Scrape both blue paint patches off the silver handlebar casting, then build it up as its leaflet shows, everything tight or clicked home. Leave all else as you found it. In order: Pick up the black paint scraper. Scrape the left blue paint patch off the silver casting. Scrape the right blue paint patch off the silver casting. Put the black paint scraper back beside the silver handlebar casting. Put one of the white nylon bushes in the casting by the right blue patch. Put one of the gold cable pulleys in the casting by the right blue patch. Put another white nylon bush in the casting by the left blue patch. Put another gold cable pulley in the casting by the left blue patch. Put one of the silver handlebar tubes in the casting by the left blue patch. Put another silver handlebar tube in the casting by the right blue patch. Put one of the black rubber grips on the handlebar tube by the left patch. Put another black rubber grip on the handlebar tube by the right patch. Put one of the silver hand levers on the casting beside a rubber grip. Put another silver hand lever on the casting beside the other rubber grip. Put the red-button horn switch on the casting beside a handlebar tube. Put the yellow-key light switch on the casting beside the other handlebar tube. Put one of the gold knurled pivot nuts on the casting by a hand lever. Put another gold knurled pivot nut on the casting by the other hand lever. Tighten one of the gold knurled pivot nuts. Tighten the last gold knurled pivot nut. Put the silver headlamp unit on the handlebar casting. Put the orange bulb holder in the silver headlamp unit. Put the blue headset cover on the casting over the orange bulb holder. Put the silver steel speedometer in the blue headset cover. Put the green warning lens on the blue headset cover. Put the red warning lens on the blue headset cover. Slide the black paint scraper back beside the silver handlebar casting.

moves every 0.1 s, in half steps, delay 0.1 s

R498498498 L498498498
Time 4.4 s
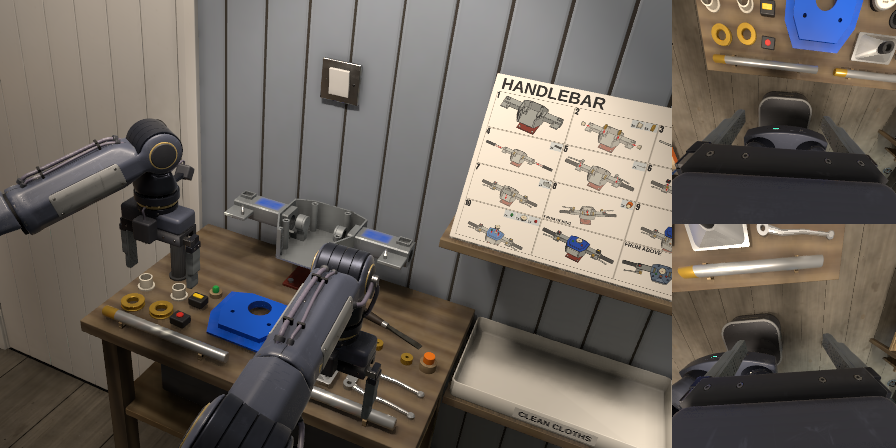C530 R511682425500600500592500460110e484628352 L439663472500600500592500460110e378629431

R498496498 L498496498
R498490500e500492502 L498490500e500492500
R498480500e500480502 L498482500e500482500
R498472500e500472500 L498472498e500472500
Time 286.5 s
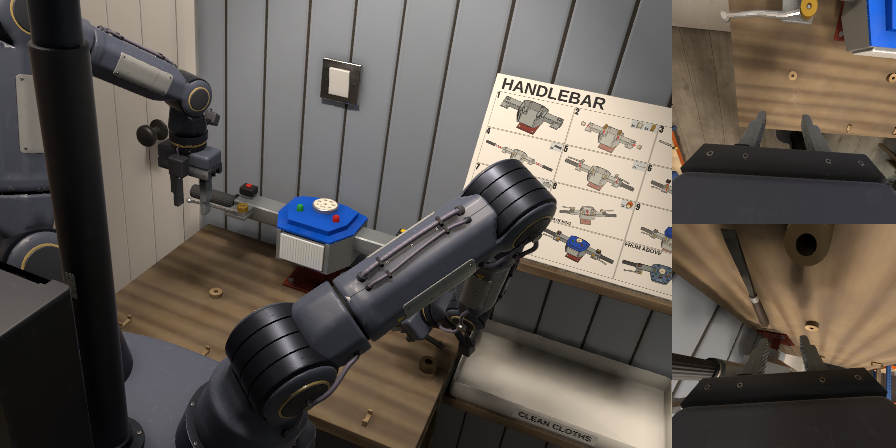C530 R545700502458562566436531430044e561596425 L443659522501600503591500458050e394561472

R538530571498548530500
R525518545500530518500
R506502515501510504500
hold
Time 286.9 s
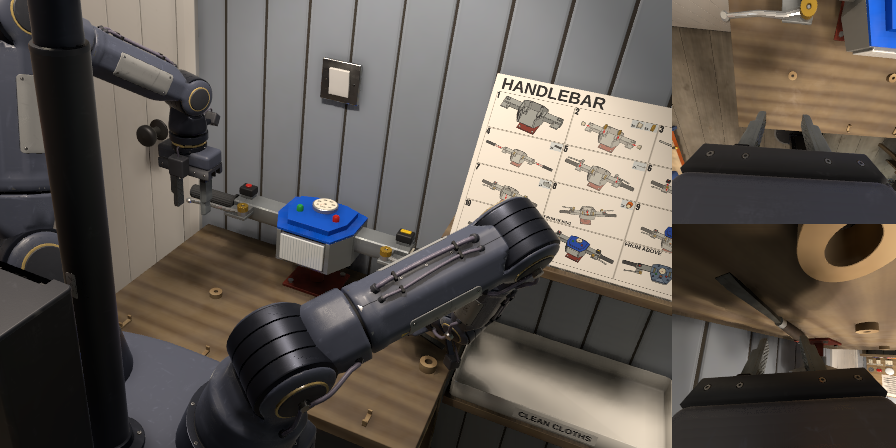C530 R553708516469556577411513455044e566609428 L443659523501600503591500458050e394561472

hold
hold
hold
R496498501
R496496501
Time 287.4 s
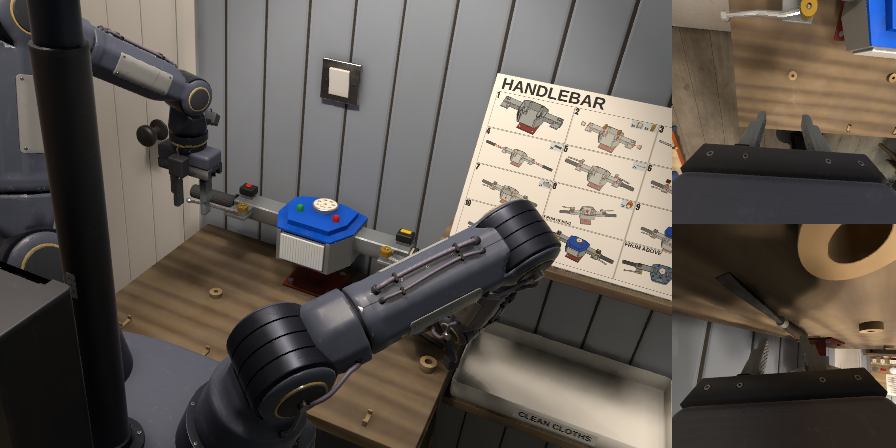C530 R553707516470555578411514456044e566609428 L443659522501600503591500458050e394561472

hold
R498498500
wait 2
R500516498500498500500
R502532496
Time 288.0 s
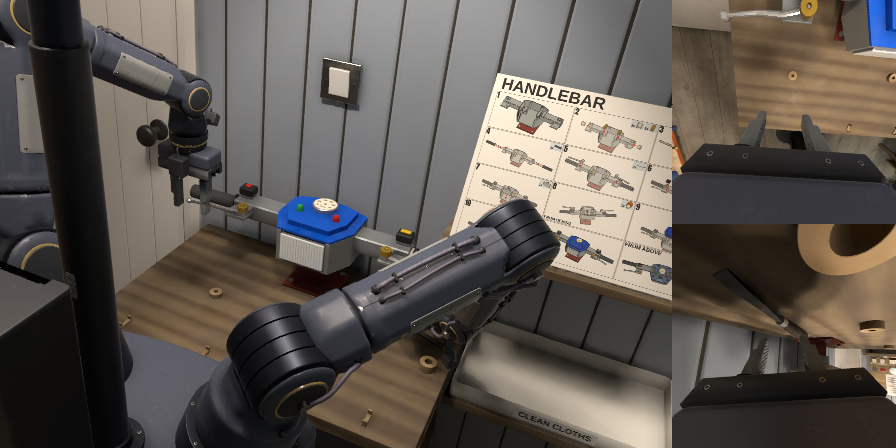C530 R552707517470555578411514456044e566610428 L443659522501600503591500458050e394561472

R502526496500498500500
R500512498500500500460
R498502498500500500460
R498500498500500500460
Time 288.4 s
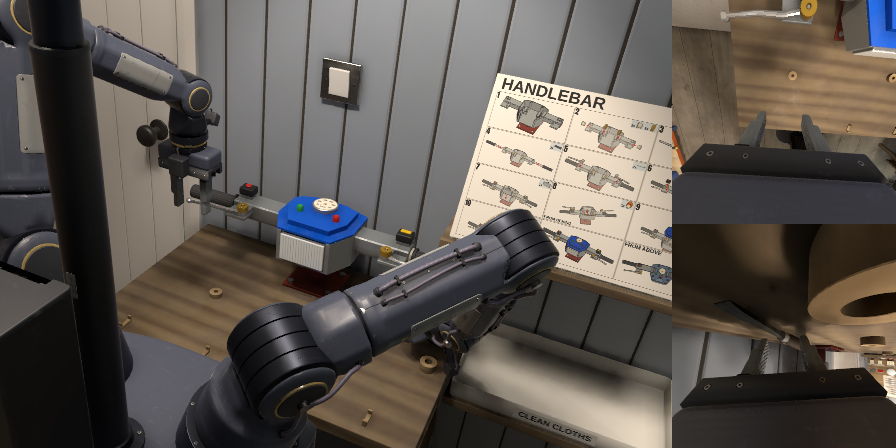C530 R553712516469555577412514455044e567613429 L443659522501600503591500458050e394561472

R498498500500500500460
hold
hold
R496500498500498500500
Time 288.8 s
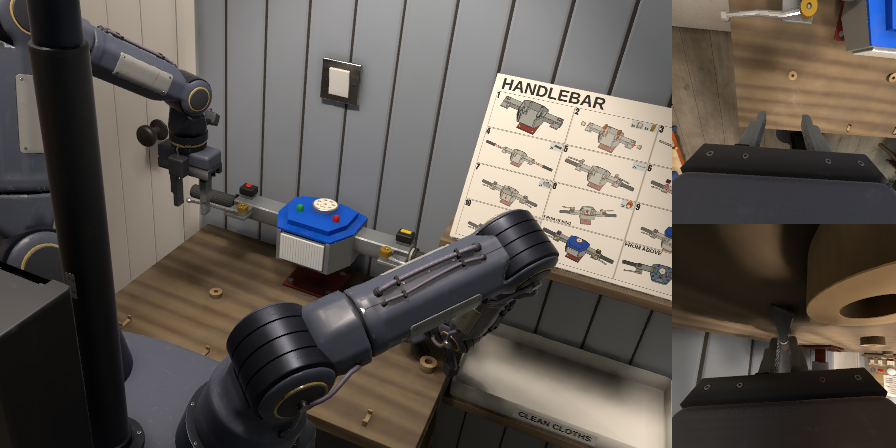C530 R553712516469555578412514455014e567613429 L443659522501600503591500458050e394561472

R485496494500486500500
R471492492500474500500
R463490491500464498500
R459494489500460500500
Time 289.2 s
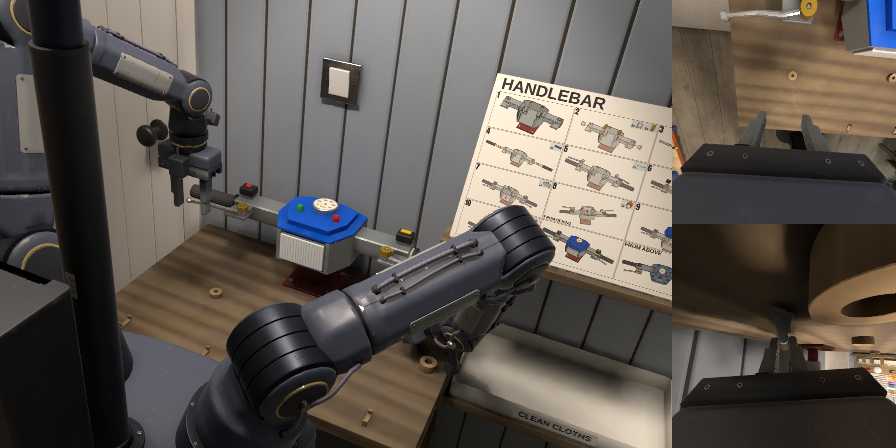C530 R549712515459555573419514444013e565612433 L443659522501600503591500458050e394561472

R465502490500466500500
R473508491500474500500
R485504494500486500500
hold
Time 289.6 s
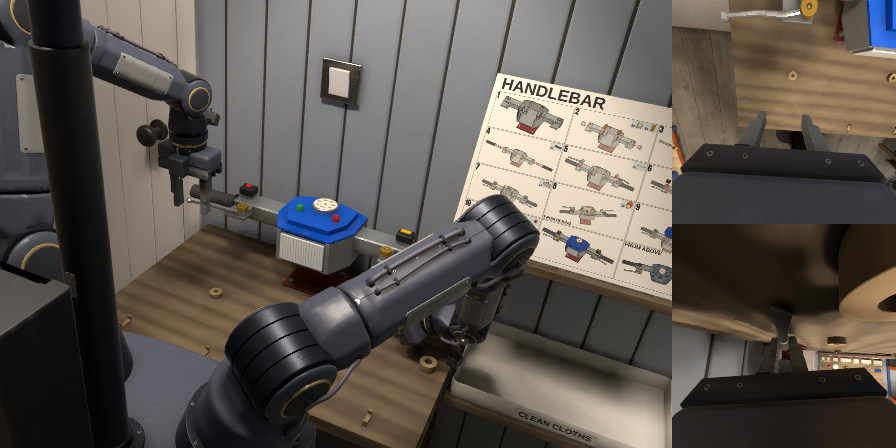C530 R543712514443555561434514426013e563613438 L443659523501600503591500458050e394561472

hold
hold
R498500498500500500516
hold
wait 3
